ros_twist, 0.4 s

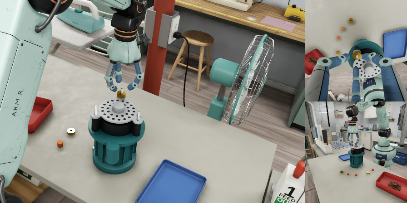R 477 -168 242, 1 0 -100, -92 -38 -1, 38, tips 0 -27 147, 23 13 147, -23 13 147. Base. Camera -286 -227 733, 82 -4 -58, 4 -99 13

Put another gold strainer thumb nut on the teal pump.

twist: {linear: {x: 0.014, y: 0.127, z: 0.023}, angular: {x: -0.01, y: 0.01, z: 1.21}}
gripper: {position: 0.038}
thumb: {thumb_x: 0.000, thumb_y: 0.000, thumb_z: 0.000}
index: {index_x: 0.000, index_y: 0.000, index_z: 0.000}
middle: {middle_x: 0.000, middle_y: 0.000, middle_z: 0.000}
cmd_vel: {linear: {x: 0.000, y: 0.000}, angular: {z: 0.000}}
